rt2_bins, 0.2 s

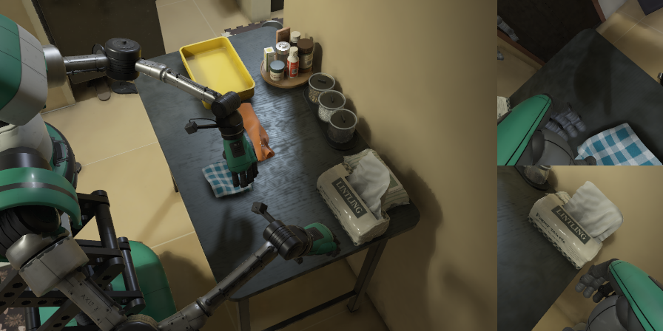R 585 -338 122, 0 -1 -100, 96 26 0, 50, tips 15 15 124, 21 79 125, 4 79 125, -13 80 122, -27 82 109. L 506 -25 82, 1 20 -98, 0 98 20, 35, tips 15 -22 124, 21 -71 125, 4 -71 125, -13 -72 122, -28 -74 109. Base. Camera 278 -775 1127, 21 58 -79, 93 -37 -2

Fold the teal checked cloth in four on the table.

0 128 128 128 128 128 128 122 128 128 128 128 128 128 128 128 128 128 128 128 128 128 128 128 134 127 103 129 128 162 128 128 128 128 128 128 128 128 128 128 128 128 128 128 128 128 128 128
